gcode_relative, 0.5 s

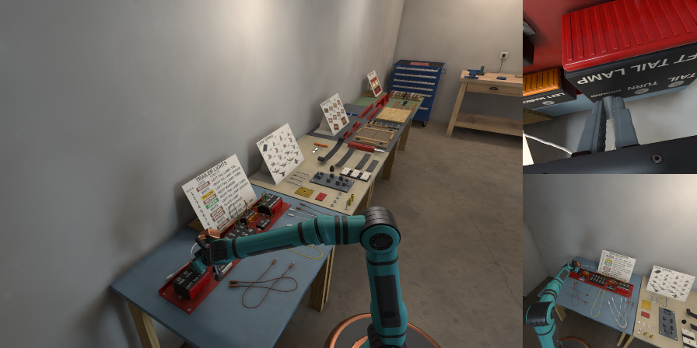R 846 -210 904, 60 -42 -68, 56 83 0, 11. Base. Camera 584 722 1859, -2 -87 -49, -100 4 -1

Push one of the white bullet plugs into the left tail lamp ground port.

G91 G1 X-0.2 Y-1.0 Z4.8 A0.0 B0.0 C0.0 S0.0
